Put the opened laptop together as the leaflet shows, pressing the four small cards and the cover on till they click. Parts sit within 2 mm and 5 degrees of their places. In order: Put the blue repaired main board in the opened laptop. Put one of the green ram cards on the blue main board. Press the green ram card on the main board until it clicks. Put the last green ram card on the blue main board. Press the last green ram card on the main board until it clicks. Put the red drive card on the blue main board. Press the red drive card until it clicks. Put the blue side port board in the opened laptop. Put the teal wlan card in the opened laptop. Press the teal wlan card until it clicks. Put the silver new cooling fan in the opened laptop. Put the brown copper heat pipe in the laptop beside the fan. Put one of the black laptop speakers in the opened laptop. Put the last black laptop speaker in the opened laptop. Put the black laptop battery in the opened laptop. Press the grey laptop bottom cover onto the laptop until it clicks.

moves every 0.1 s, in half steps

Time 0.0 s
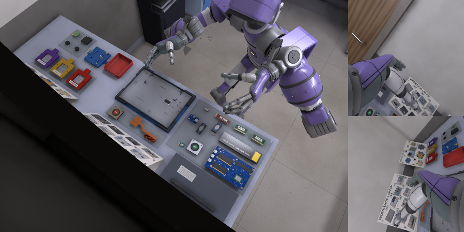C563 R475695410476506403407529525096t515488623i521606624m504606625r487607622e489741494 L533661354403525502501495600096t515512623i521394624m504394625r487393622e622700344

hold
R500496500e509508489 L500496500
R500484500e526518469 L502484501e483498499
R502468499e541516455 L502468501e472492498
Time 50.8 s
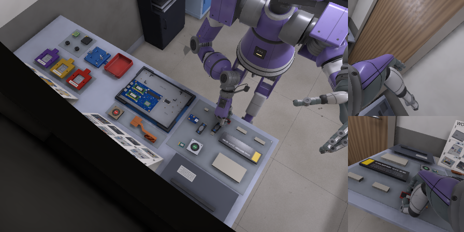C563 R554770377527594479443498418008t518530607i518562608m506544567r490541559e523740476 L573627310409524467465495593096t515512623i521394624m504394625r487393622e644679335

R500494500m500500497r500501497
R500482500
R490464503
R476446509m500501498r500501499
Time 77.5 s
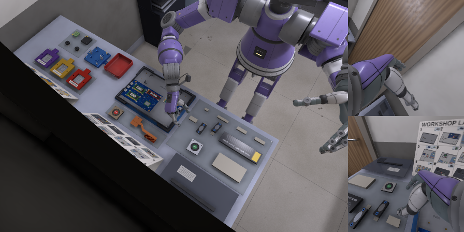C563 R501751372550582472447504416042t515508625i515586626m507543574r490540566e488715481 L573627310409524467464495593096t515512623i521394624m504394625r487393622e644679335

R539512412490500495500i500501500
R541516411490500495500
R540520415493500496500
R532528430493500498500
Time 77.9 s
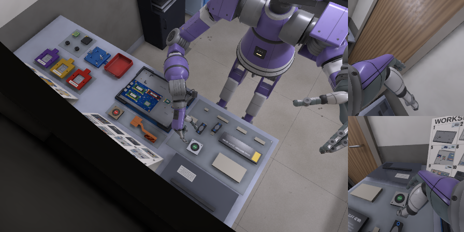C563 R509754352554578468447501415043t515507625i515587626m507543574r490540566e495724463 L573627310409524467464495593096t515512623i521394624m504394625r487393622e644679335

R524538447495500497500
R512536476498500499500
R502528493
R500516500
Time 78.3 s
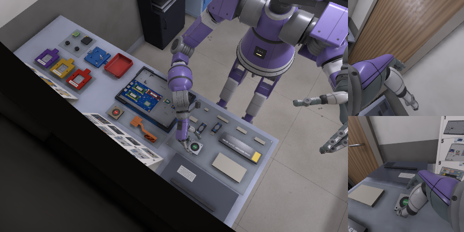C563 R513760345555577466448500415043t515507625i515587626m507543574r490540566e499727457 L573627310409524467465495593096t515512623i521394624m504394625r487393622e644679335

hold
hold
hold
R498506501
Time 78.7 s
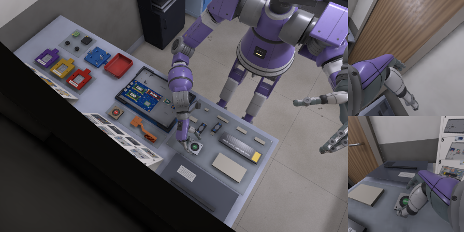C563 R513762345554577466448499415043t515507625i515587626m507543574r490540566e500728457 L573627310409524467465495593096t515512623i521394624m504394625r487393622e644679335

R498512501
R501518502
R501524502
R500520500
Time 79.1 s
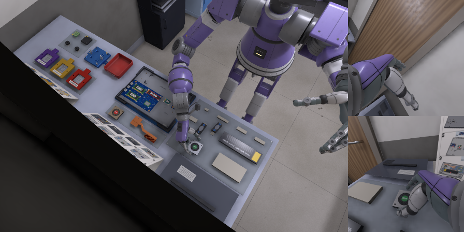C563 R513766345555577466448500415043t515507625i515587626m507543574r490540566e501728457 L573627310409524467465495593096t515512623i521394624m504394625r487393622e644679335

R500514500
hold
R500502500
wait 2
Rt500504500i500496500
hold
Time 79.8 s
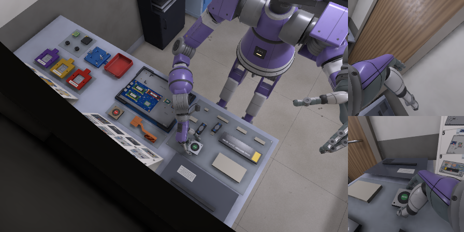C563 R513767345554577466448500415042t515508625i515586626m507543574r490540566e501729457 L573627310409524467465495593096t515512623i521394624m504394625r487393622e644679335

Ri500496500
Rt500504500i500496500
Ri500496500
Rt500499500i500500499
Rt500503500i500496500r500500499
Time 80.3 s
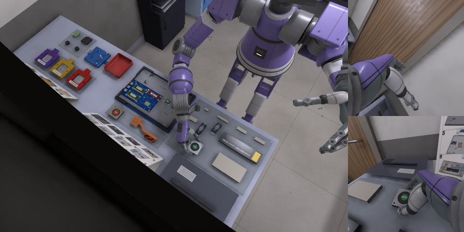C563 R513767345554577466448500415037t515511625i515582625m507543574r490540566e501729457 L573627310409524467465495593096t515512623i521394624m504394625r487393622e644679335

Rt500508499i501492499m500500497r500500497
Rt500510499i501491499
Rt500511499i501489499m500500497r500500497
Rt501511499m500500497r500500497
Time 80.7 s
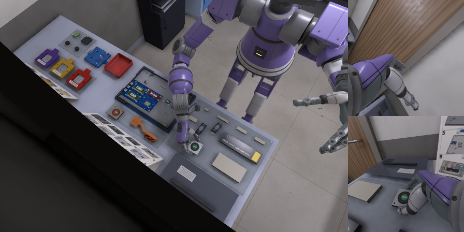C563 R513767345554577466448500415035t515512624i515580625m507543570r490540562e501729457 L573627310409524467465495593096t515512623i521394624m504394625r487393622e644679335

Rm500500497r500500497
Rm500500497r500500497
R500494500
R500482500m500500497r500501497
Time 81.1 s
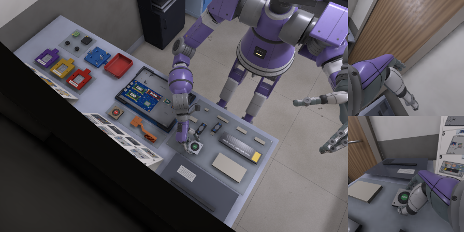C563 R513766345555577466448500415034t515512624i515581625m507543567r490541559e501729457 L573627310409524467465495593096t515512623i521394624m504394625r487393622e644679335

R495462506
R487440514499500498500
R471438536497502497500m500501498r500501499
R451456560496502495500
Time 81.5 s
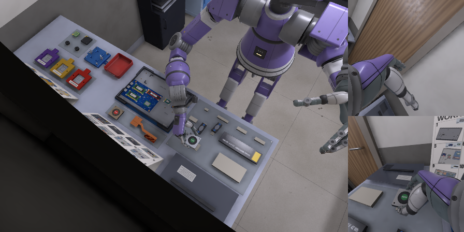C563 R509756348555576465447499415035t515512624i515581625m507544564r490542557e497726461 L573627309409524467465495593096t515512623i521394624m504394625r487393622e644679335

R437472577498502494500e455460582
R432484582498502494500e458452585
R431494585499502496500
R432500582499502498500
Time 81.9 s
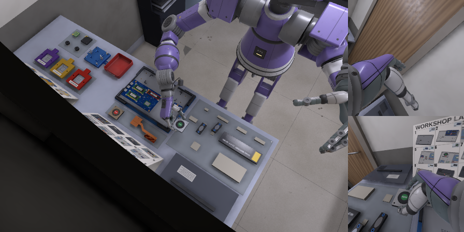C563 R494752369557573462445500417035t515512624i515581625m507544563r490542556e489716480 L573627310409524467465495593096t515512623i521394624m504394625r487393622e644679335

R434506580501504502500
R432512582503504503500
R440524574504502505500
R450538558503502503500
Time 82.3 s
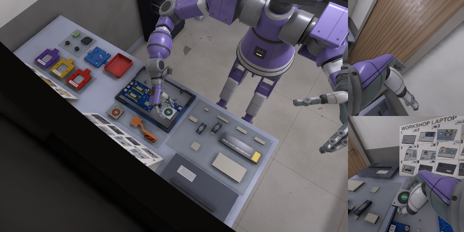C563 R480756386553576462443499418035t515512624i515581625m507544563r490542556e486705494 L573627310409524467465495593096t515512623i521394624m504394625r487393622e644679335

R468544539502502501500
R486536517
R499526502
hold
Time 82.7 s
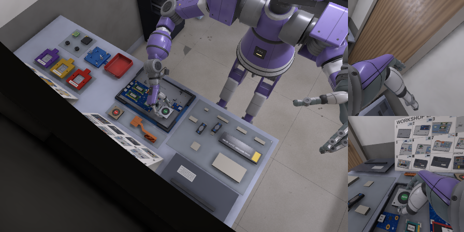C563 R477763389553576462442500418035t515512624i515581625m507544563r490542556e488707496 L573627310409524467465495593096t515512623i521394624m504394625r487393622e644679335

hold
hold
hold
R501502502501500502500
R501504502
